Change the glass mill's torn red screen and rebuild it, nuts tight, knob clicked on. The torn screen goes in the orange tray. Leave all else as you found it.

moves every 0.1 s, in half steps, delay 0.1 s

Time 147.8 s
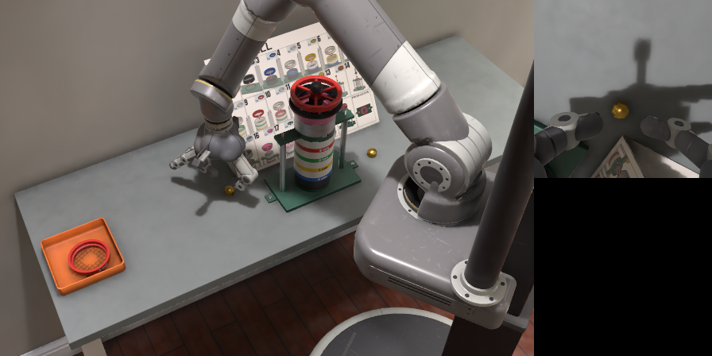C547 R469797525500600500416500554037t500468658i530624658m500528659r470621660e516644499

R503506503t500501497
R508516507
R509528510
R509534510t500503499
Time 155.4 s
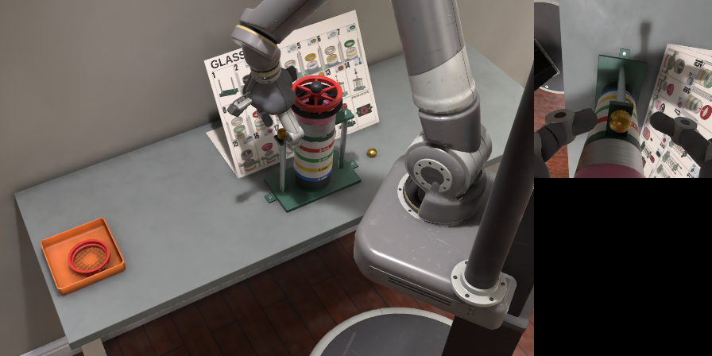C547 R501758525515598510444500583062t500458668i530617664m500543672r470615665e547619477

R486500491513500481500i500506495
R489500490511502481500r500505496
R488500492511502481500i500505496
R490502492510500483500t500500499i500503497
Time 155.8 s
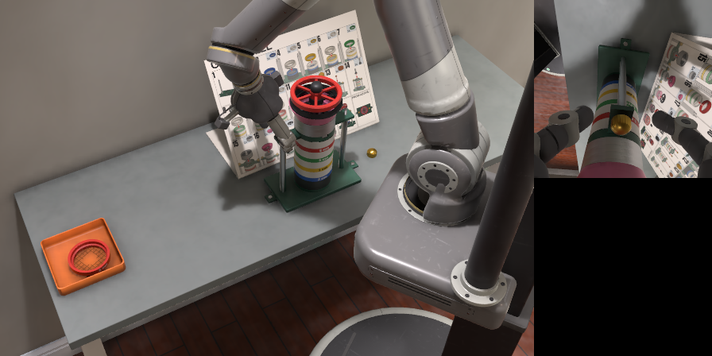C547 R499758523529594519445500584066t500455672i530622659m500544673r470623658e539622476

R496502488509498486500
R517498466t500499500
R536494447
R536494466500500500500
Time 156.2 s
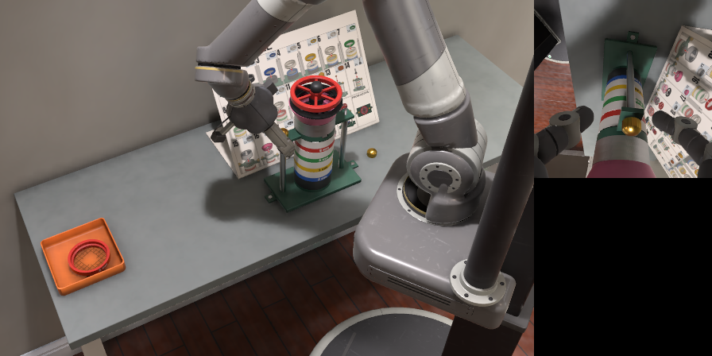C547 R500758518537590524445500583066t500455671i530625657m500544673r470624657e535623474

R524498498
R515500518
R517500525
R520502522m500497500
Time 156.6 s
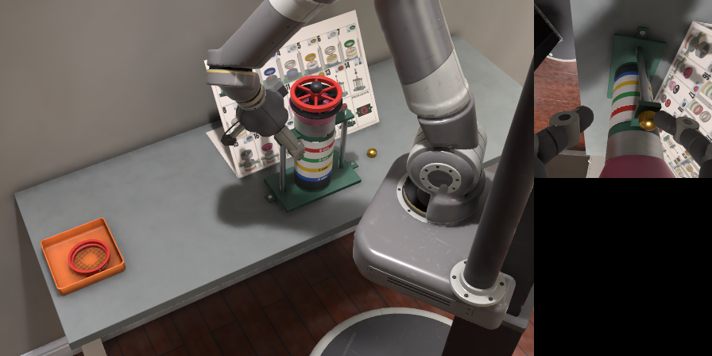C547 R505757517536590525444500583068t500454671i530625657m500546673r470624657e539621472

R524502517
R528502510m500495500
R530502504m500494500
R524502504m500492500
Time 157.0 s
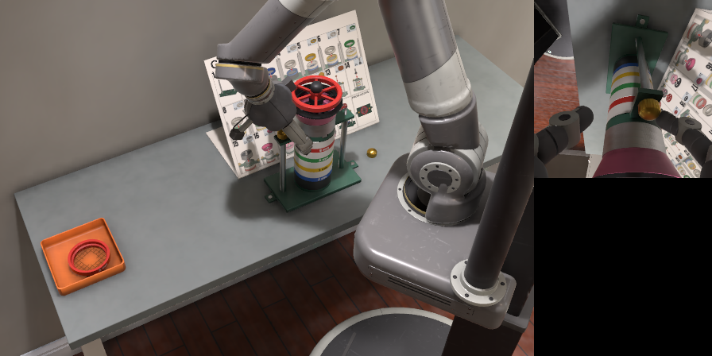C547 R509757520536590525444500583071t500454671i530625657m500548674r470624657e541620473

R512504513m500491500
R482506532m500492500
R457506548m500498500
R458504559m500502500
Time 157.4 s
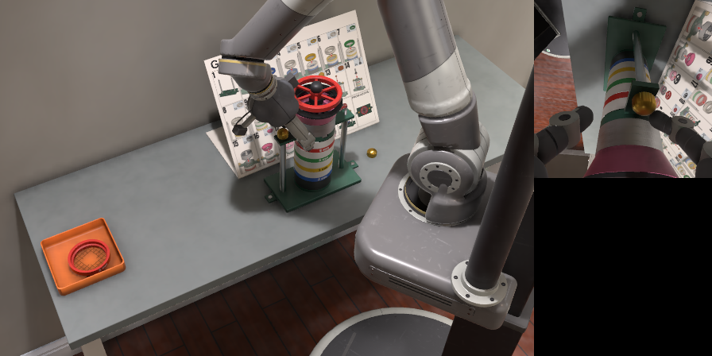C547 R508758525536590524445500583062t500454671i530625657m500540674r470624657e540621474

R471498558m500504500
R479498535
R482500508
R483500490
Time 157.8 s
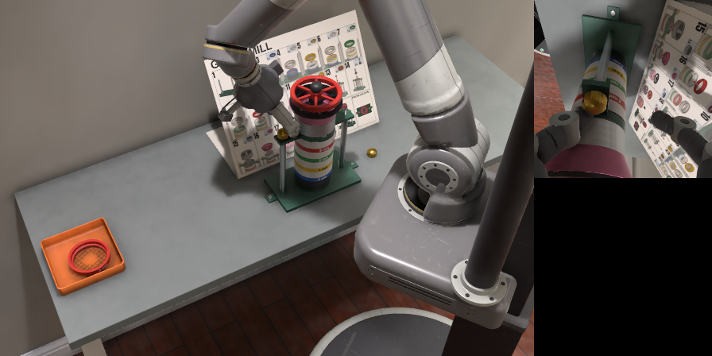C547 R502758535537590523445501584067t500453671i530625657m500543674r470625657e534625479

R480500480t500502500
R474500482t500504500
R470500489t500506500
R468500501t500507500
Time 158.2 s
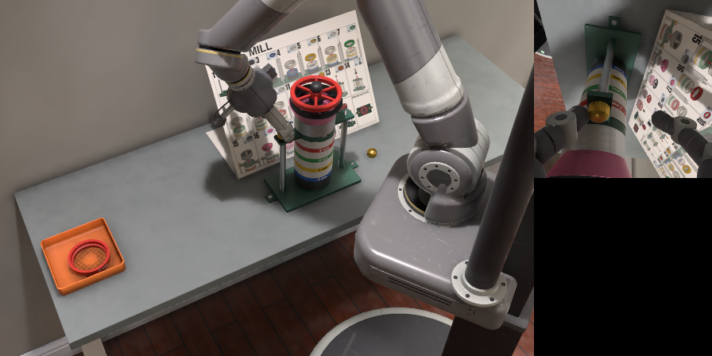C547 R498758531537590524445501583071t500449672i530625657m500543674r470625657e532625479

R469500510t500509499
R473502510t500511499
R484502498t500512499
R513502462t500510499
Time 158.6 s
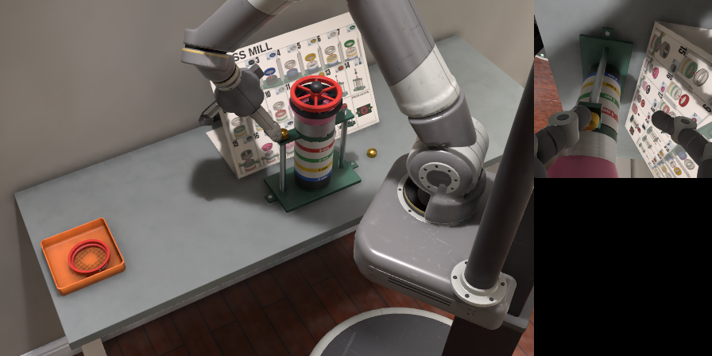C547 R492758532537590524445501584067t500453672i530625657m500543674r470625657e529627479

R542502430t500505499
R552498419t500498500
R548494432t500495500
R536496466
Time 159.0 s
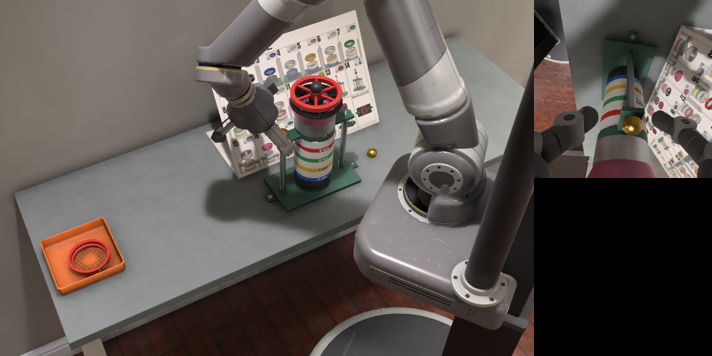C547 R501758518536590524445500583061t500459671i530625657m500543674r470625657e535623474

R524498498
R515500518
R516500527
R520500522m500497500
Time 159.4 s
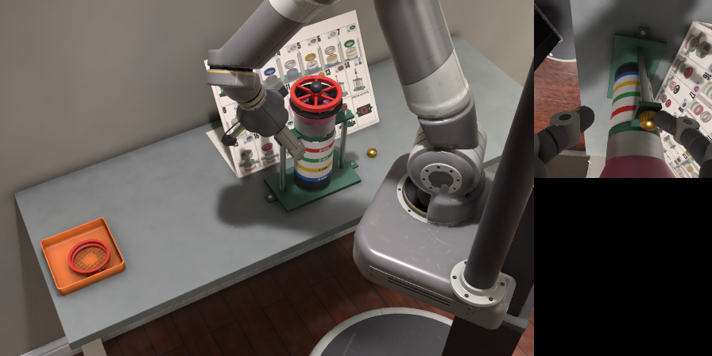C547 R505757517536590525444500583067t500455671i530625657m500546674r470625657e539621472

R524502515m500496500
R527502508m500494500
R528502504t500499500
R523502506m500491499
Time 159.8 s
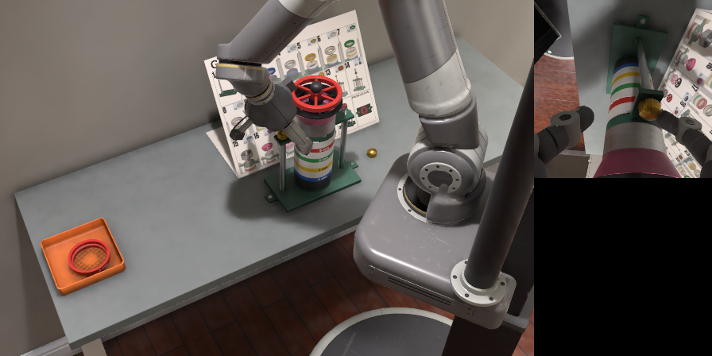C547 R509757520536590524444500583071t500455671i530625657m500549674r470625657e541620472

R512504513m500490499
R483504530
R460506545m500497500
R469504534m500503500
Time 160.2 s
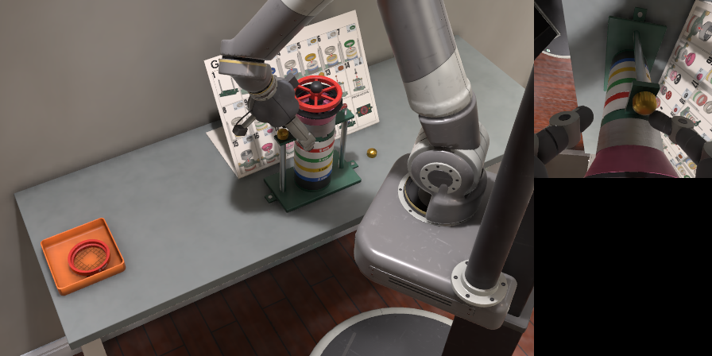C547 R509758525536590524445500583062t500454671i530625657m500539673r470625657e540621474

R490502511
hold
hold
R486498527
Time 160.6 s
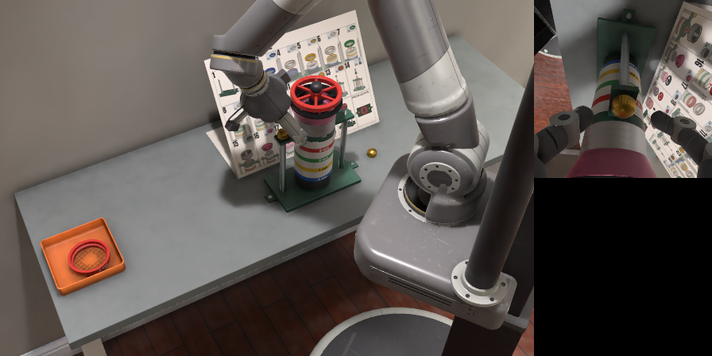C547 R506758528537590524445500583065t500454671i530625657m500542673r470625657e537623476

R478498550
R478500537
R482500508
R483498490
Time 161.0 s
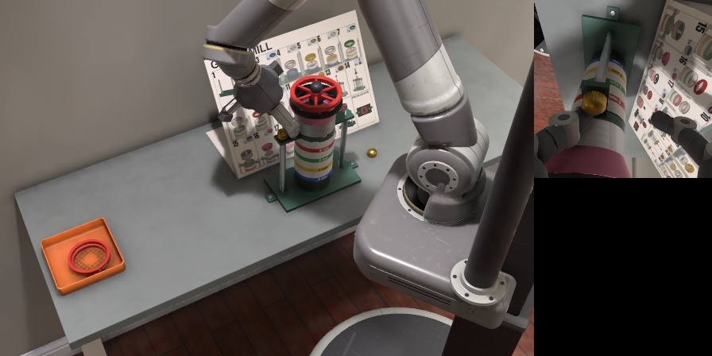C547 R502758535537590523445501584066t500453671i530625657m500543673r470625657e533625479

R480500480t500502500m500501501
R473500482t500504500
R468500489t500506500
R468500501t500507499
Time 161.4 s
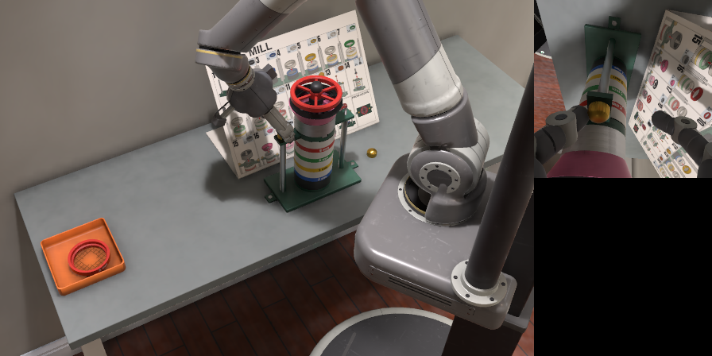C547 R498758531537590524445501583071t500449672i530625657m500544674r470625657e532625478

R471500511t500509499e487510512
R475500510t500510499
R483502500t500511499
R513502464t500509499
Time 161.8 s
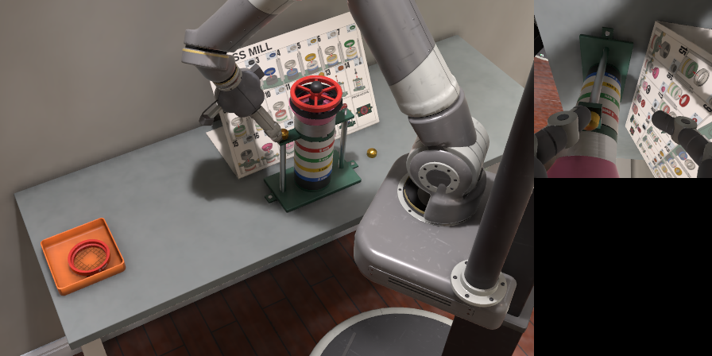C547 R492758532537590524445501584067t500453672i530625657m500544674r470625657e529627480

R542500430
R552496419t500498500
R548496430t500496501
R534498465t500495501
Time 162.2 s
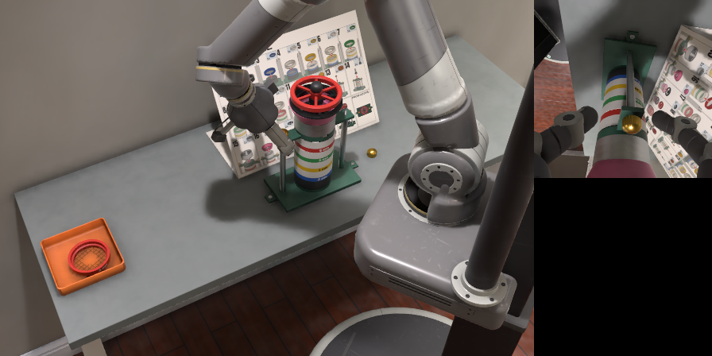C547 R501758518536590524445500583062t500459671i530625657m500544674r470625657e535623474

R522498497
R515500518t500498500
R517500525
R520500522m500497500
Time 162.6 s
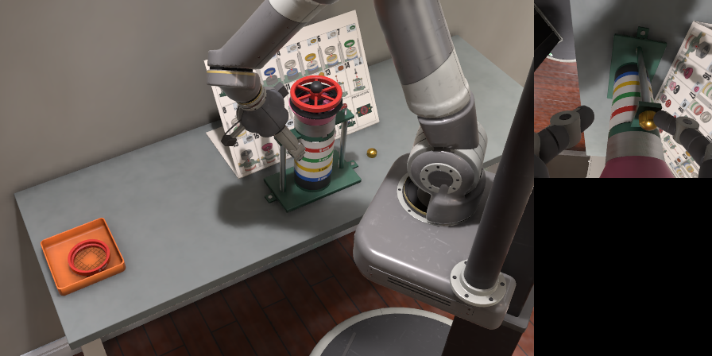C547 R505757517536590525444500583068t500455672i530625657m500546674r470625657e539621472

R524502517
R528502510m500494500
R528502504m500493499
R524502504m500491499
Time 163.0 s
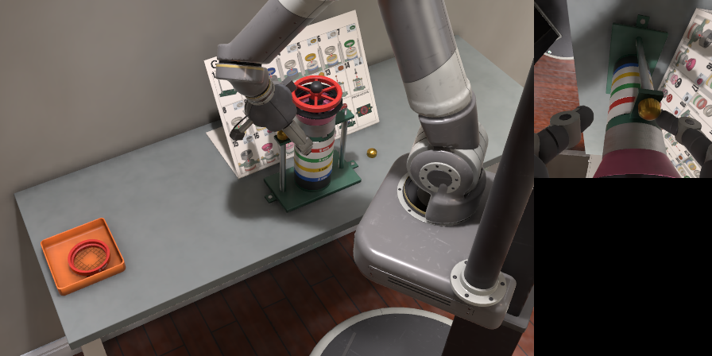C547 R509757520536590524444500583071t500454672i530625657m500548674r470625657e541620473

R512502513m500491499
R483504530m500492499
R457504548m500498500
R457504561m500502501
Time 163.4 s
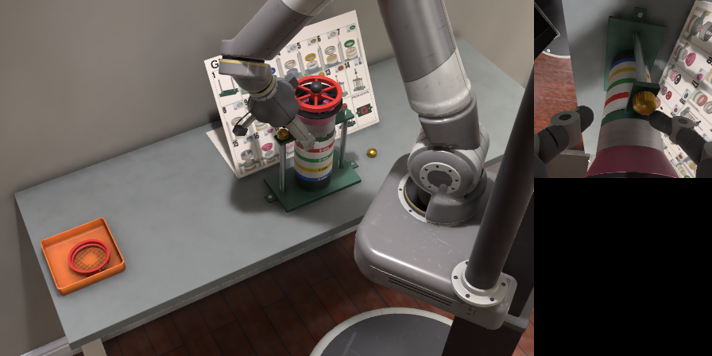C547 R509758525536590524445500583062t500454672i530625657m500540673r470625657e540621474

R468502559m500504501
R479500535
R484498509
R483498490
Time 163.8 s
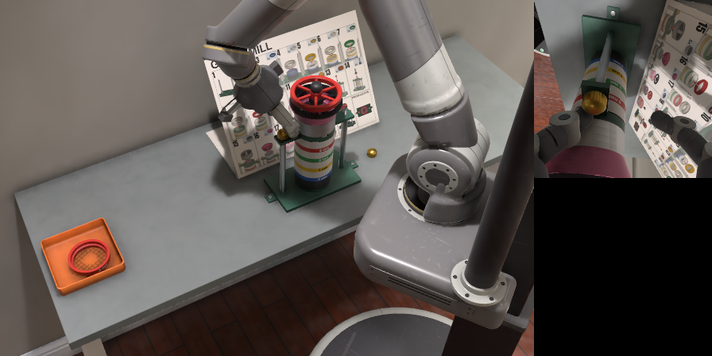C547 R502758535537590523445501584066t500453672i530625657m500543674r470625657e533625479

R480500480
R473500482t500504499
R468500489
R468500501t500508499
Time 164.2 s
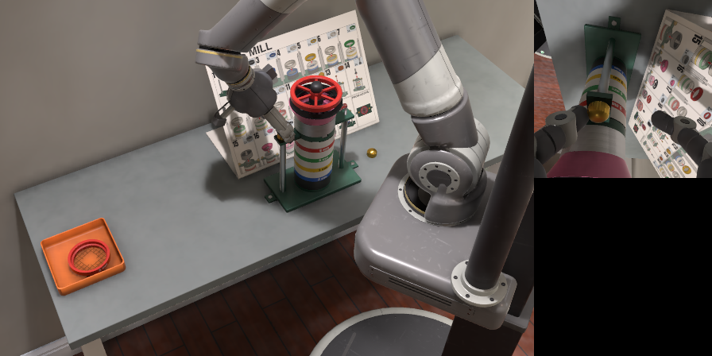C547 R498758531537590524445501583071t500449672i530625657m500543674r470625657e532625479

R471500511t500509499
R474500508t500511499
R484502498t500512498
R513502464t500510499
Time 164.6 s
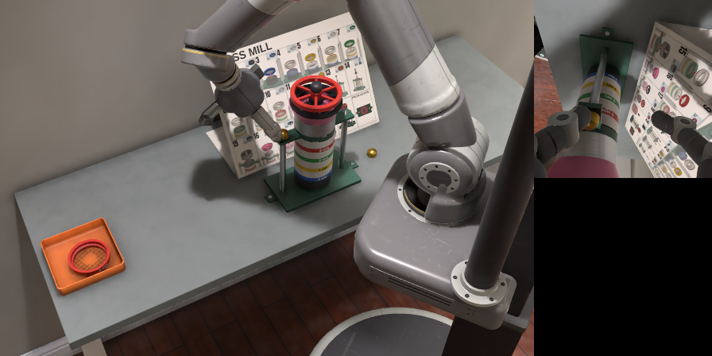C547 R492758532537590524445501584066t500454671i530625657m500543674r470625657e529627479

R542500430t500505499
R552496419t500498501
R548496430t500495501
R534498465
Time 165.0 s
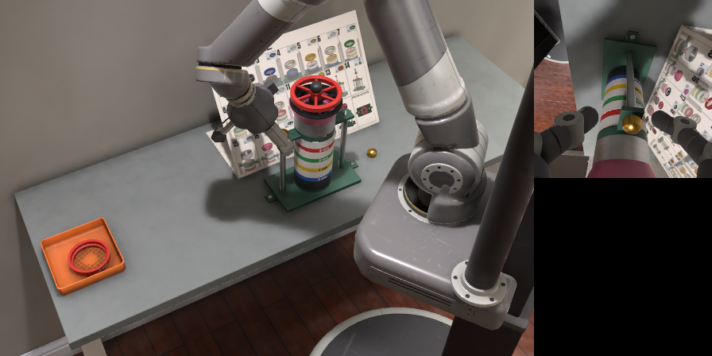C547 R501758518536590524445500583061t500459671i530625657m500543674r470625657e535623474

R522500497
R515500518t500498500
R517500525
R519500524
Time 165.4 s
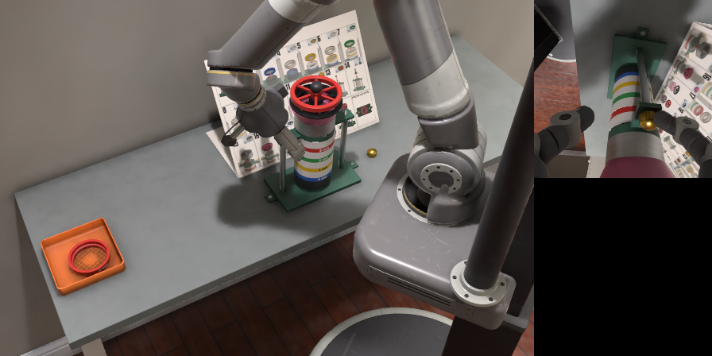C547 R505757517536590525444500583068t500455671i530625657m500546674r470625657e539621472

R526502518m500496500
R529502508
R529502502m500494500
R522502504m500492499
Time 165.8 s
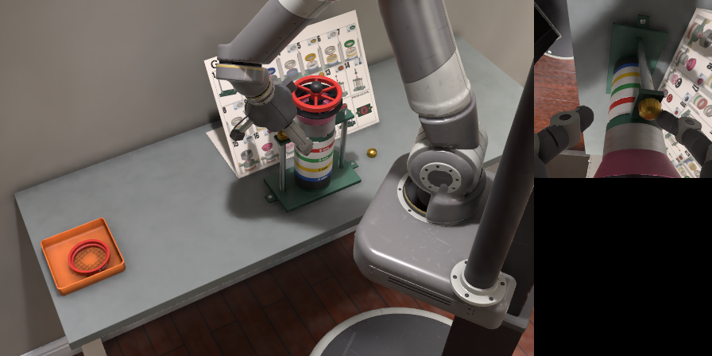C547 R509757520536590524444500583071t500455671i530625657m500549674r470625657e541620472

R510502512m500491499
R484504533m500491499
R460504545m500496500
R470504532m500502500
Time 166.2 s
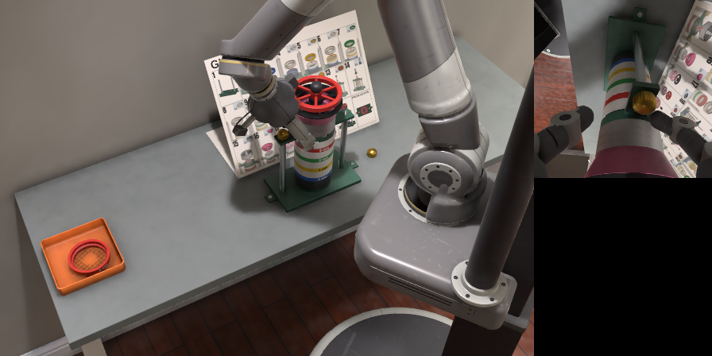C547 R509758525537590524445500584062t500455671i530625657m500540673r470625657e540621474

R490500511
Rm500504500
hold
R499502504
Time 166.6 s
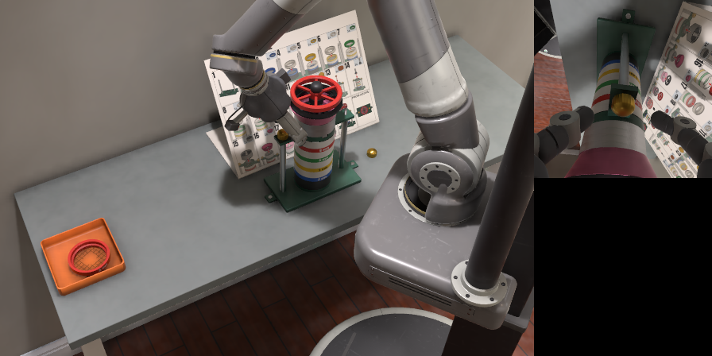C547 R506758528537590524445500583064t500455671i530625657m500543673r470625657e537623476

R489502526
R479500546
R478500537
R481500510
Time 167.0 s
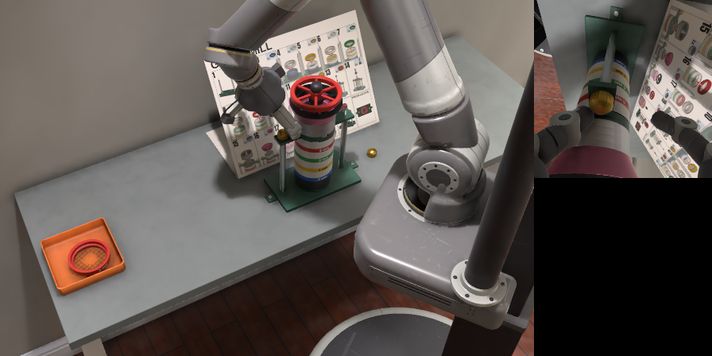C547 R503758534537590524445501584065t500455671i530625657m500543673r470625657e534624478

R483498490
R480500480
R473500482
R468500489t500505499
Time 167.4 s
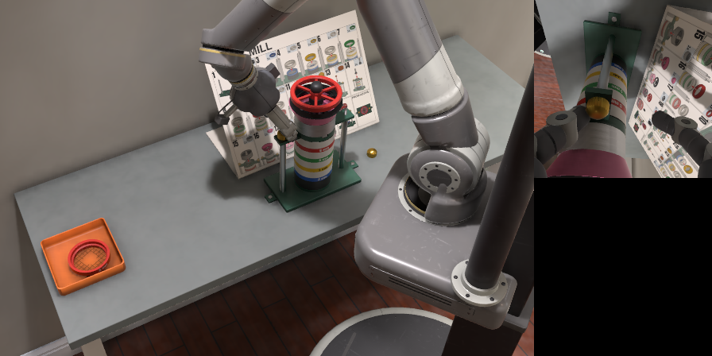C547 R500758532537590524445501583070t500450672i530625657m500543673r470625657e532625479

R468502501t500507499
R469502510t500508499
R473500510t500510499
R484500498t500511499
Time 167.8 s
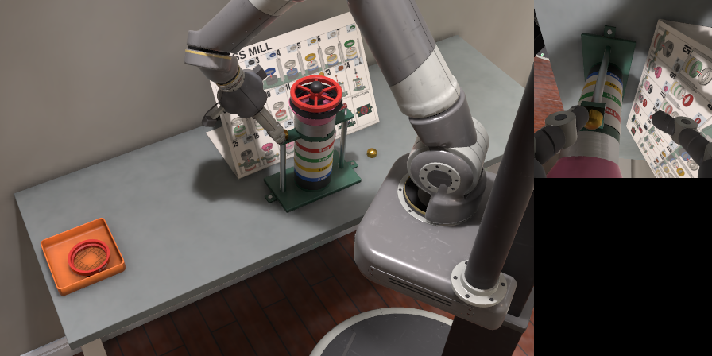C547 R493758532537590523445501584070t500450672i530625657m500543673r470625657e529627479

R513500464t500509499
R542498430t500503500
R552496419t500498500
R548498430t500496501
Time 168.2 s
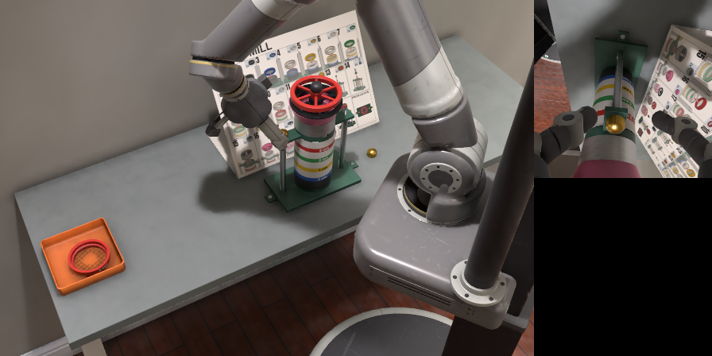C547 R498758522537590524445500583061t500459671i530625657m500544673r470625657e532625475

R536500466
R522500499t500497500
R515500518t500498500
R517500525
